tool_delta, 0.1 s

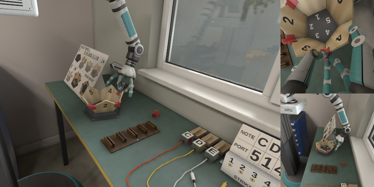R -86 389 923, -28 91 -29, 51 40 76, 5, tips 0 -10 145, 89 -29 145, 6 7 145, -6 10 145, -89 -29 145. Base. Camera 486, 3 40 92, 100 -7 0

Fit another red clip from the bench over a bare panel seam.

R503494515502501500507t500524482i500500500m486481483r514480484l500500500 B500500500
